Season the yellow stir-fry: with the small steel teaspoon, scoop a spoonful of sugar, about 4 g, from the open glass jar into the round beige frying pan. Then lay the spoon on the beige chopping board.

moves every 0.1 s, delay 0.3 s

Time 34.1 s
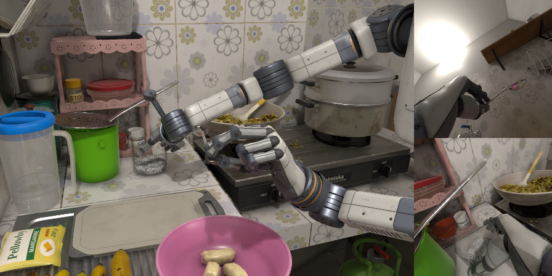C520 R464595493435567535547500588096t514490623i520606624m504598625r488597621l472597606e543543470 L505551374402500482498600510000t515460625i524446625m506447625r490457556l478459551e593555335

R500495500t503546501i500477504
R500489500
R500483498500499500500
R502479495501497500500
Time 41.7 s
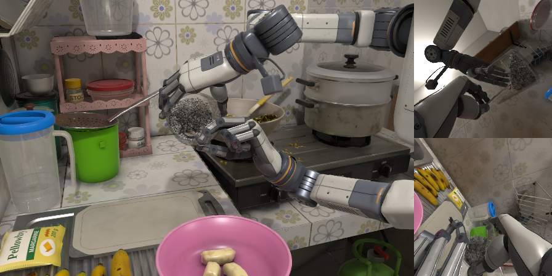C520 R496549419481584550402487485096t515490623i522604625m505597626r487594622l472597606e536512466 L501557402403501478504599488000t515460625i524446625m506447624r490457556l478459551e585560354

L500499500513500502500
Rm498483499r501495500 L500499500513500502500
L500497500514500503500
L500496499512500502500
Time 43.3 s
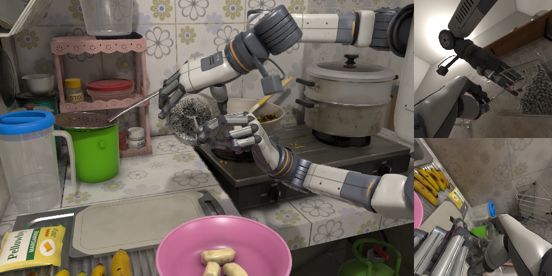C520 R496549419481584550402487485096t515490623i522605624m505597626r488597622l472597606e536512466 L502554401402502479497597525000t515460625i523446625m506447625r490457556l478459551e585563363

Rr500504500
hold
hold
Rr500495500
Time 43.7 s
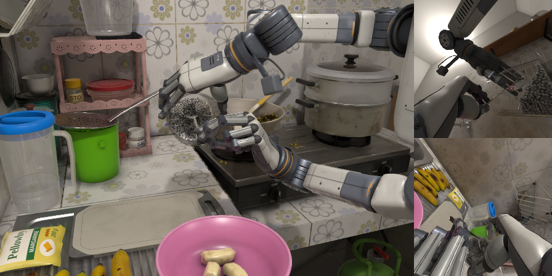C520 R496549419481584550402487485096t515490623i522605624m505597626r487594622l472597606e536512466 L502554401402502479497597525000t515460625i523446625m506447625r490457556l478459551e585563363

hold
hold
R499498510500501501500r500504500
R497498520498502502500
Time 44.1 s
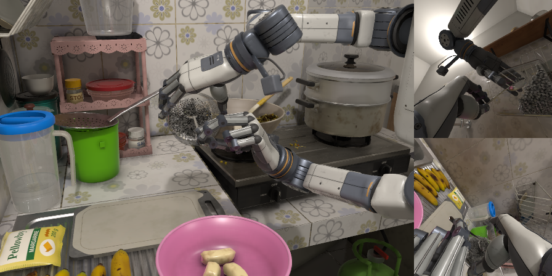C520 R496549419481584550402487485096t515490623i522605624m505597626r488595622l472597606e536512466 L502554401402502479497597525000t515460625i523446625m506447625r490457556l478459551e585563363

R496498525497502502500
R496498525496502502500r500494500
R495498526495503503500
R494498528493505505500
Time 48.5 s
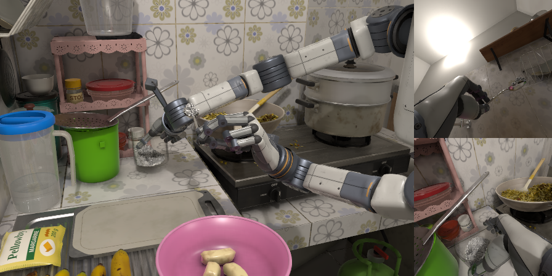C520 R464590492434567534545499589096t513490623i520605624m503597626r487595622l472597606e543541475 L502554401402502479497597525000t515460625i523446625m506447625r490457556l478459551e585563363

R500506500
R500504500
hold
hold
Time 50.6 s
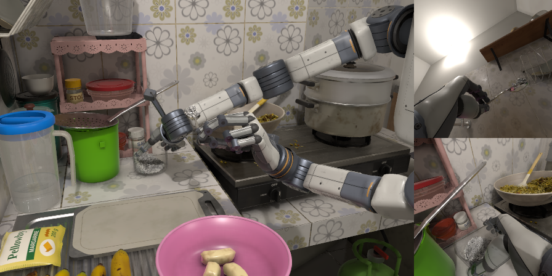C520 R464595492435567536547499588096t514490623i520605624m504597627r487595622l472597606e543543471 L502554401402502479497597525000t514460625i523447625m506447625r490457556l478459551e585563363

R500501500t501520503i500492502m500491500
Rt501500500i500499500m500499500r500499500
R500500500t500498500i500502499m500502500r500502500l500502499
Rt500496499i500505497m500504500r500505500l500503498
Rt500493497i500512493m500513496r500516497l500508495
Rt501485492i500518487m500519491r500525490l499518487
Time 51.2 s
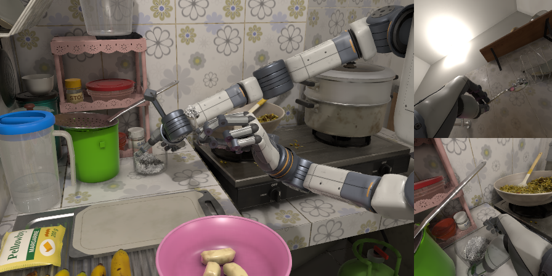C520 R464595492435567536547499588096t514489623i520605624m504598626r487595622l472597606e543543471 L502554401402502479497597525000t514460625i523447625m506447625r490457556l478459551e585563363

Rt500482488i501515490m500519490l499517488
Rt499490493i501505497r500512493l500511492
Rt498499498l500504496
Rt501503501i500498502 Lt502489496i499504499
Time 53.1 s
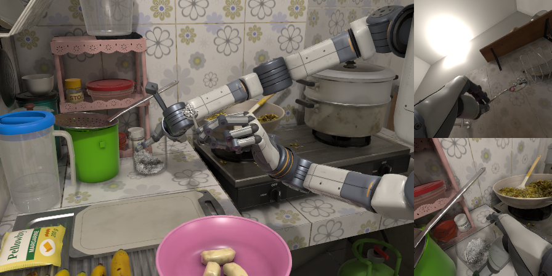C520 R465590492435567535547500588096t515472614i521621614m504622616r487622612l472618592e544542475 L502554401402502479497597525000t515460625i523447625m506447625r490457556l478459551e585563363

R510471488504490494500
R509476485505488493500
R508482484505486493500e501489512
R507485483506485492500
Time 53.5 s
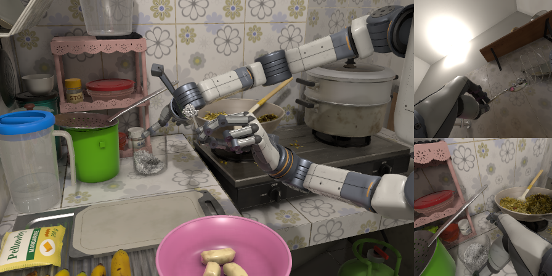C520 R470577487436570531537493593096t515472614i521621614m504622616r487622612l472618592e545538485 L502554401402502479497597525000t515460625i523447625m506447625r490457556l478459551e585563363

R506486483506485492500
R505487482506485492500
R505487483506485492500
R504489487505488493500
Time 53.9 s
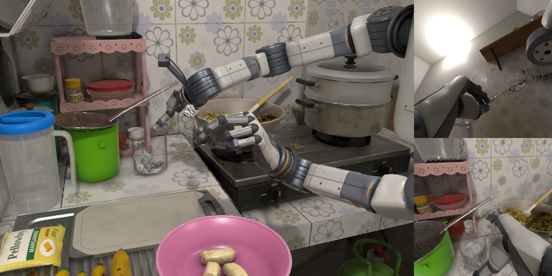C520 R474569479438575523513481597096t515472614i521621614m504622616r487622612l472618592e546533491 L502554401402502479497597525000t515460625i523447625m506447625r490457556l478459551e585563363

R502495494
hold
hold
Ri500499500m500499500
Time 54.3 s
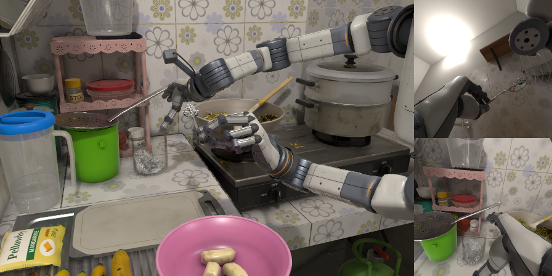C520 R476565474442579518495474596096t515472614i521621614m504622616r487622612l472618592e547531493 L502554401402502479497597525000t515460625i523447625m506447625r490457556l478459551e585563363

Rt500503503i498496504m500480503r500492503l500499501
Rt503508506i496490507m500445494r500457504l501480512
Rt501512508i495487508m502431473r502426480l505443510
Rt502512506i496488506m502445460r503431456l507426483
Rr504463454l506444456
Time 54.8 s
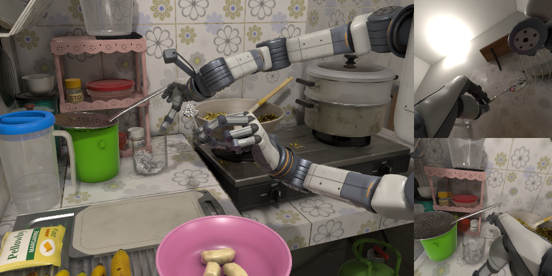C520 R475565474442579518495474596096t515475616i519618618m503599618r487609616l472613595e546531493 L502554401402502479497597525000t515460625i523447625m506447625r490457556l478459551e585563363

Rt499505502m501493485r502491475
Rm500498493l501497482
Rm501499495r500500498l500501496
R502497496501496498500t499516501i500488502m500499496r500500496l500500497
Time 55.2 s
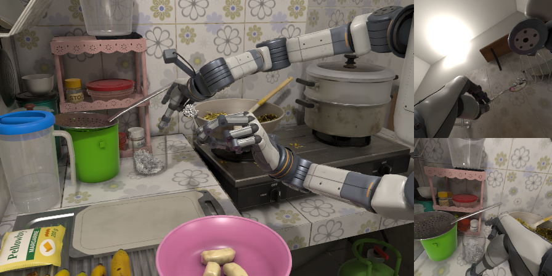C520 R475565474442579518495474596074t517487622i515607623m506545580r490541573l478539572e546531493 L502554401402502479497597525000t515460625i523447625m506447625r490457556l478459551e585563363

R504491489504490495500t500512502
R505487484506486493500t500512500i500487501
R505486482506485492500t500508496i500489492
R505486482506485491500t500510489i500489488
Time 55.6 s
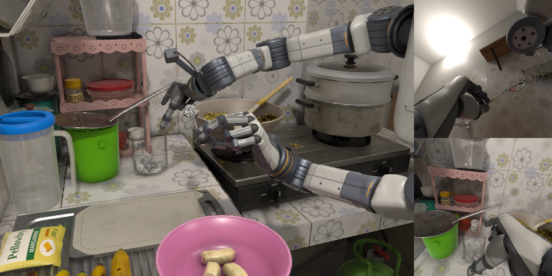C520 R476564472443580517490473596061t515495625i515599625m506544574r490541568l478539561e547531493 L502554401402502479497597525000t515460625i523447625m506447625r490457556l478459551e585563363

R506487483506485491500t501512483i501488483
R506487483506485492500t501509486i501490489e498488501
R505486482506485492500t501511491i501490494
R505487482506485492500t500511497i501490499
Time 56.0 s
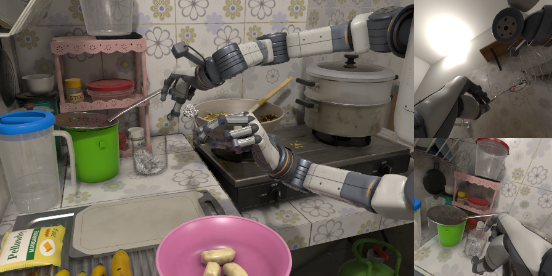C520 R479558464450586513466467588039t515509618i515583616m506543574r490540567l478539559e546527494 L502554401402502479497597525000t515460625i523447625m506447625r490457556l478459551e585563363

R506488480506485492500t501510499i501494500
R506489479506485492500t501509500i501495500
R507490477506485491500t500501500i500497499r500500499
R507492477506485491500t500503498i502490496m500500498r500500497l501501499
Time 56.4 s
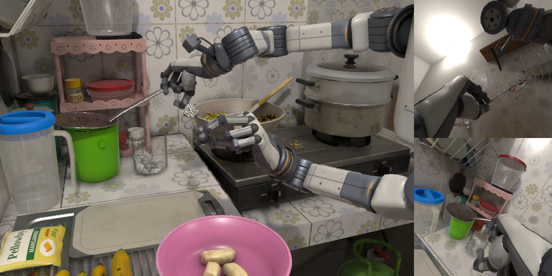C520 R482553457458590510443465574020t517522607i517570608m506543574r490540567l478539559e545523494 L502554401402502479497597525000t515460625i523447625m506447625r490457556l478459551e585563363

R507492476506485492500t500499500i500497500m501500500r500500499l501500500
R507492476505485492500t500502500m500500501r500500501
R507493475505484491500t500505498i500496499m500500501r500500501e494490489
R507493476506485492500t501513495i502488494m500500497r500500497l500500498e494488489
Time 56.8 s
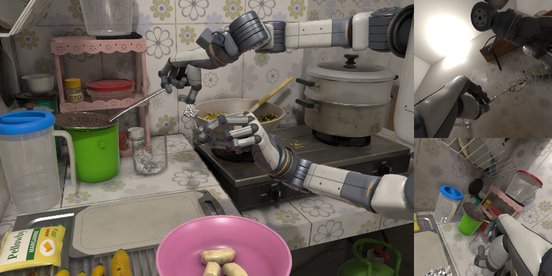C520 R485549447468594511424468556011t517527606i518563606m506543573r490540565l479539559e544520491 L502554401402502479497597525000t515460625i523447625m506447625r490457556l478459551e585563363

R507493475506485492500t501500500i500502500m500501500r499500500l500501500e494491488
R507493475506485492500t500496502m500500501r500500501l500500501
R507492476506485492500
R507493476506485491500m500500501
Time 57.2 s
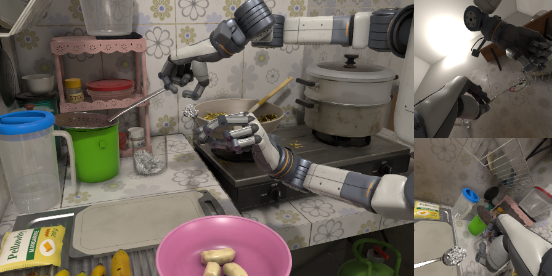C520 R489546436477597513410474534000t518535603i519556604m506543572r490540564l479539558e541516487 L502554401402502479497597525000t515460625i523447625m506447625r490457556l478459551e585563363

R507494475505485491500
R507498476505485492500
R507502479505486493500
R506507480505487493500
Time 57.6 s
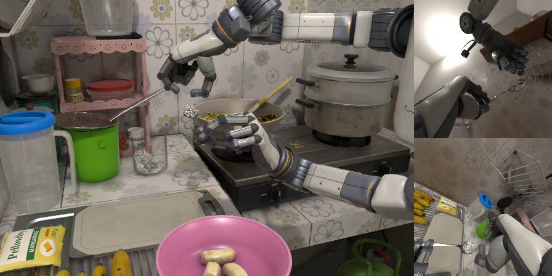C520 R492542425487598518402485511010t517529606i518565607m506543574r490540566l479539560e539513481 L502554401402502479497597525000t515460625i523447625m506447625r490457556l478459551e585563363

R505510481505487493500
R504509486504490494500
R502505493502495497500
hold
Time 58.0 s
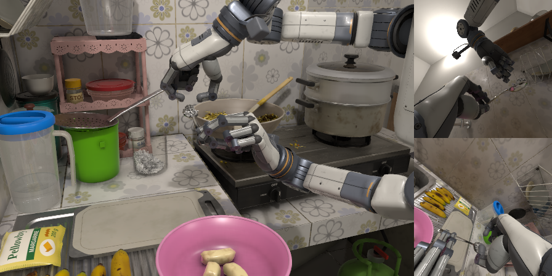C520 R495544416493597523401496489010t517529606i518565607m506544574r490540566l479539560e537512474 L502554401402502479497597525000t515460625i523447625m506447625r490457556l478459551e585563363

hold
hold
R500505501498498499500
R499511501496497499500
R499514502496498499500
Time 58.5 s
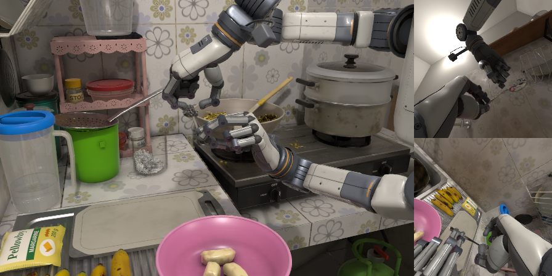C520 R496546414496597526402500482010t517529606i518565607m506544574r490540566l479539560e536512471 L502554401402502479497597525000t515460625i523447625m506447625r490457556l478459551e585563363

R499513502
R500510502
R500506502
R500503501
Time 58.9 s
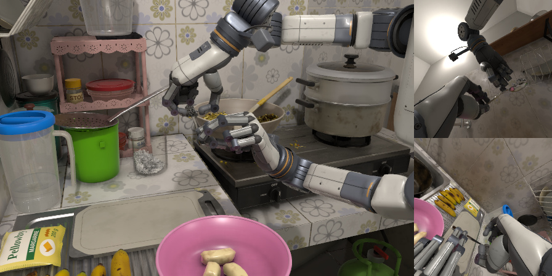C520 R496550414496598521402501479010t517529606i518565607m506544574r490540566l479539560e537516475 L502554401402502479497597525000t515460625i523447625m506447625r490457556l478459551e585563363

Re500497501
hold
hold
R500500502t500505500i500496500
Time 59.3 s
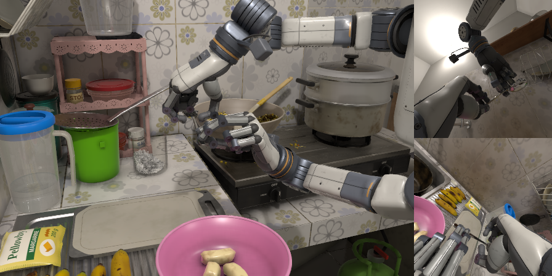C520 R496553415496598521402501479010t517529606i518565607m506544574r490540566l479539560e537517475 L502554401402502479497597525000t515460625i523447625m506447625r490457556l478459551e585563363

R500499503
Ri500496500
Ri500495500
Rt500501500
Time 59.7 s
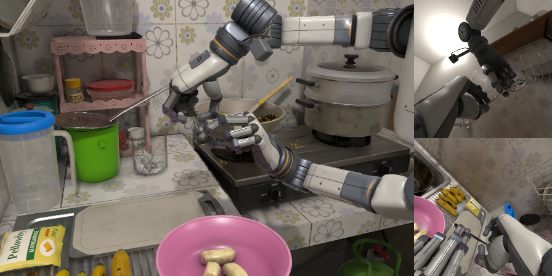C520 R496553415496598521402501479009t517530606i518564607m506544574r490540566l479539560e537516476 L502554401402502479497597525000t515460625i523447625m506447625r490457556l478459551e585563363

Rt500501500i500495500
Rt500502500i501495500
Rt500503500i501495500
Rt500503500i501495500
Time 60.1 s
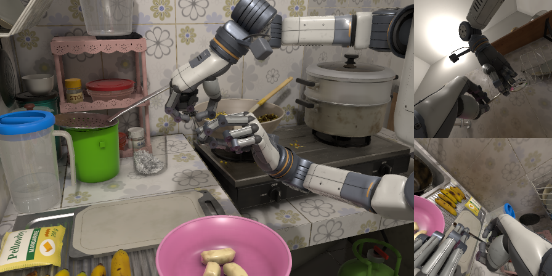C520 R496552415496598521402501479002t517534606i518559608m506544574r490540566l479539560e537516476 L502554401402502479497597525000t515460625i523447625m506447625r490457556l478459551e585563363

Rt500503500
Rt500503500
Rt500500499i500498499l500500499
Rt500502497i500496497m500500497r500500497l500500498 Lt501492497i499503498m500505498
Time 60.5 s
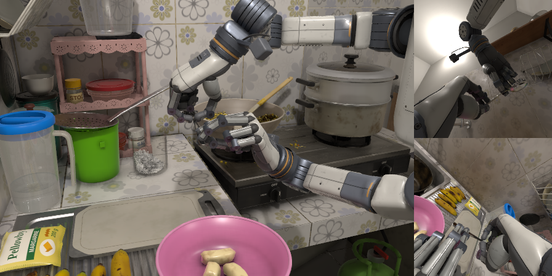C520 R496552415496598521402501479000t517537606i519553608m506544574r490540566l479539560e537516476 L502554401402502479497597525000t515460625i523447625m506447625r490457556l478459551e585563363

Rl501500497 Lt500497499i500501499m500502499
Rt501504498i501495497m500500497r500500497 Lt500501500i500499500m500499500
Ri501496498m500500497r500500497l501501497 Lt500503500i500497500m500497500
Rm500500497r500500497 Lt500505500i500495501m500495500
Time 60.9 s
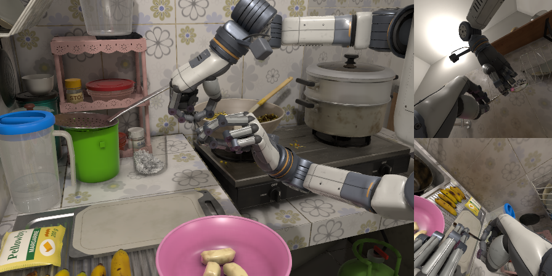C520 R496552415496598521402501479000t517537606i519552608m506544574r490540566l479539559e537516476 L502554401402502479497597525000t515461625i523447625m506447625r490457556l478459551e585563363

Rm500500497r500500497l500500498 Lt500511499i500489500m500488500r500502503l500501504
Rm500500497r500500497l500500498 Lt500508499i500492500m500491500r500501503l500501503
Lr500502507l501502506
Rm500500497r500501498l500501498 Lt500501500r500500504l501500503
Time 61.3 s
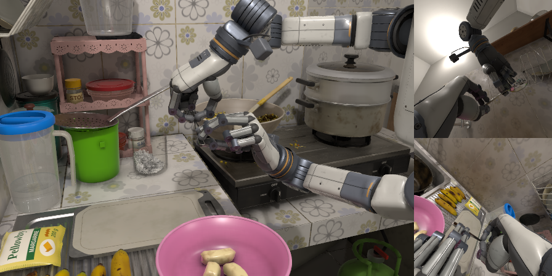C520 R496553415496598521402501479000t518537606i519552608m506544570r490540561l479539555e537516476 L502554401402502479497597525004t515464625i523444625m506444625r490457556l478459551e585563363

Lr500500503l500500503
Lr500500502l500500502
Rm500501499r499501499l500501499 Lr500500502
Lr500500502
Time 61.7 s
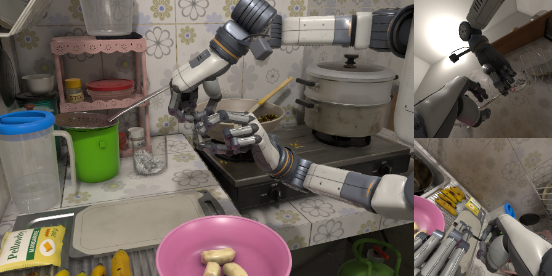C520 R496553415496598521402501479000t518537606i519552608m507544566r491541558l479540553e537516476 L502554401402502479497597525020t515471624i523436625m506435625r490459562l478460557e585563363

Lr500500502l501500501
hold
R499500501 L501500500r500501501
R498499506 L506500501
R497498513 L512500503
R497497519 L517500504
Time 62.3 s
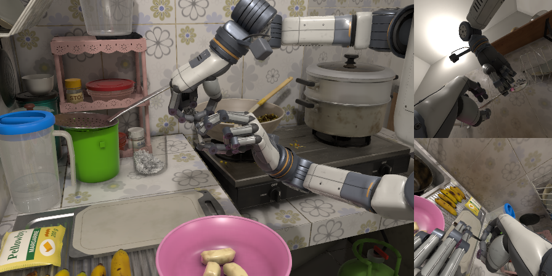C520 R496553415496598521402501479000t518537606i519552608m507545564r490542557l478541552e537516476 L502554401402502479497597525020t515471624i523436625m506435625r490459565l479460559e585563363

R497497525500501500500 L520499503
R499497530500503500500 L522499498
R503498534500505500500 L522499492
R508499538500507500500 L522498483
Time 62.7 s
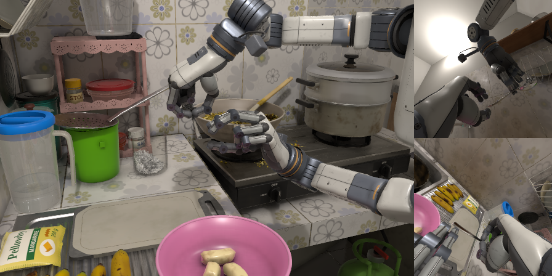C520 R494552422496598521402501479000t518537606i519552608m507545564r490542557l478541552e539516480 L508554402402502479497597525020t515471624i523436625m506435625r490460566l479460559e587564361

R512500541500509499500 L521497475
R513501542500510499500e520497530 L521496471e514496468
R513501542500510499500e522496530 L521496470e514494468
R512501542500510500500 L520497471
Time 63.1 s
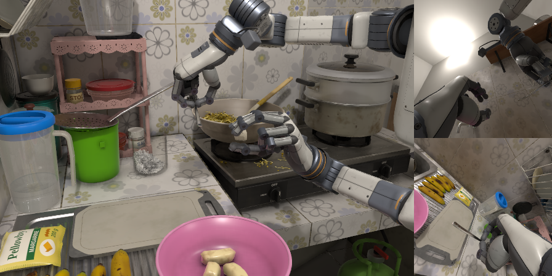C520 R496551437498598521401501488000t518537606i520552608m507545564r490542557l478541552e544516492 L517553397402502479497597525020t515471624i523436625m506435625r490460566l479460559e592567355

R513501543500510499500 L519497471
R513501541500509499500 L516497476
R512502542500510499500 L514498479
R512505540500509499500 L511498482
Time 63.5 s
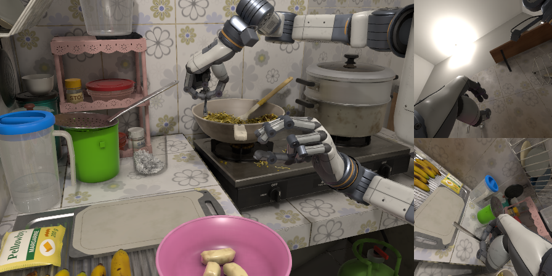C520 R502552456502598520400501503000t518537606i520552608m507545564r490542557l478541552e553515505 L526552385402502479497597525020t515471624i523436625m506435625r490460566l479460559e599565341

R512508539500509500500 L509498484
R511510537500509500500 L505499491
R510512536500508499500 L502500498
R511513537500508499500
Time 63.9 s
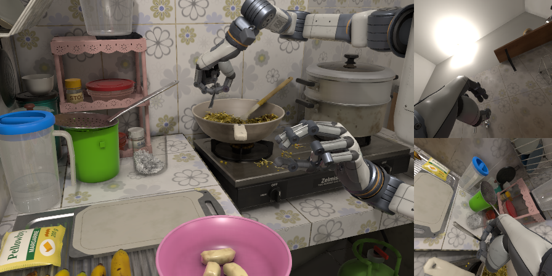C520 R508554476506598519402502518000t518537606i520552608m507545564r490542557l478541552e569514518 L533550375402502479497597525020t515471624i523436625m506435625r490460566l479460559e607562330

R511512535500508500500
R510512534500508500500
R509513531500507499500
R508516527500507499500
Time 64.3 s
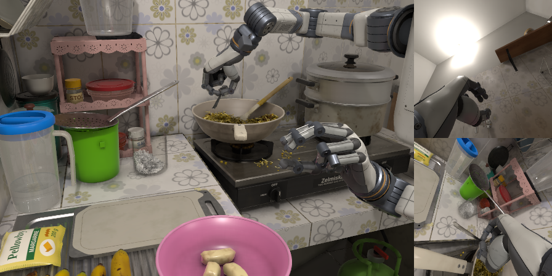C520 R512558490508598518404503529000t518537606i520552608m507545564r490542557l478541552e578513523 L533550374402502479497597525020t515471624i523436625m506435625r490460566l479460559e608561330

R507516524500506500500
R506515521500505500500
R506513519500504500500
R506512518500504500500e510501502
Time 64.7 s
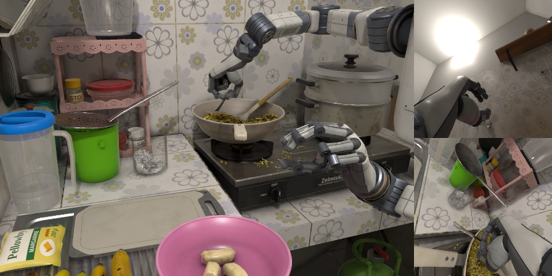C520 R516565502511598517408504539000t518537606i520552608m507545564r490542557l478541552e588510526 L533550374402502479497597525020t515471624i523436625m506435625r490460566l479460559e608562330

R505511518500504500500
R504509517500504500500
R505509516500504500500
R503505509
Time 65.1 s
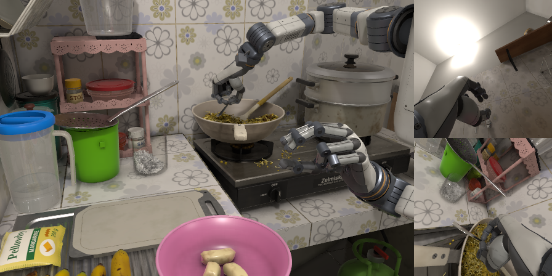C520 R519571512512598516411504545000t518537606i520552608m507545564r490542557l478541552e594509527 L533550374402502479497597525020t515471624i523436625m506435625r490460566l479460559e608561330

R501502503
R500500500
hold
hold
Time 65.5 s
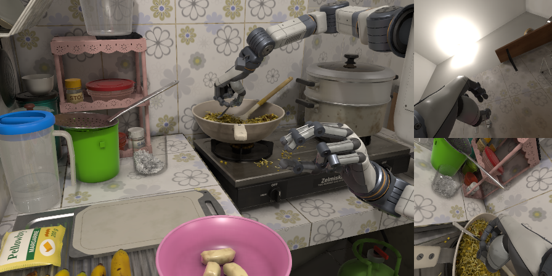C520 R520573516513598515413504549000t518537606i520552608m507545564r490542557l478541552e596509527 L533550374402502479497597525020t515471624i523436625m506435625r490460566l479460559e608561330

hold
R500497500493500502500
R501495501486500505500
R501493503484500506500
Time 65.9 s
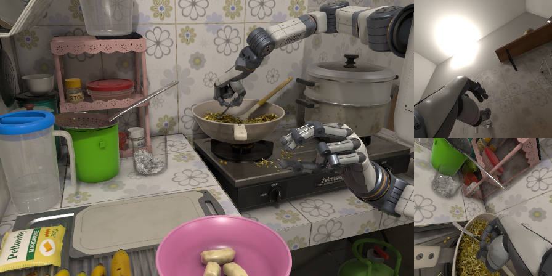C520 R520573516513598515413504549000t518537606i520552608m507545564r490542557l478541552e596509527 L533550374402502479497597525020t515471624i523436625m506435625r490460566l479460559e608561330

R501494503484500506500
R500494502483500506500
R501494502483501505500
R501494503484501505500
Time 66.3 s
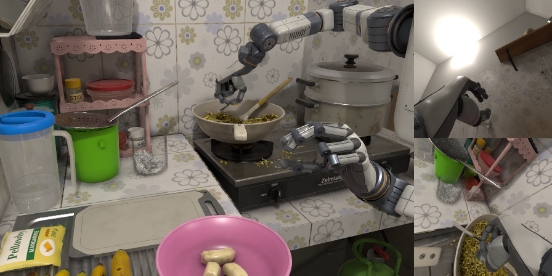C520 R520571516506600497412507547000t518537606i520552608m507545564r490542557l478541552e602507527 L533550374402502479497597525020t515471624i523436625m506435625r490460566l479460559e608561330

R501494503484500506500
R501495504484500506500
R501495504484500506500
R502495504483500506500
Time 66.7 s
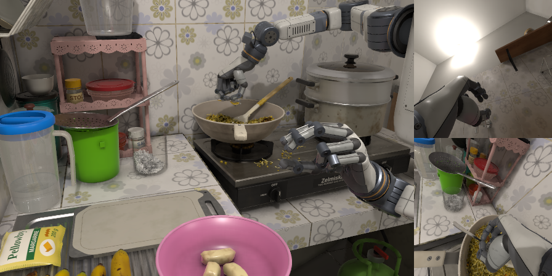C520 R520569516498596472412512546000t518537606i520552608m507545564r490542557l478541552e609507527 L533550374402502479497597525020t515471624i523436625m506435625r490460566l479460559e608561330

R502496504483500506500
R502496504484500505500
R502496505484500505500
R502496505483501506500
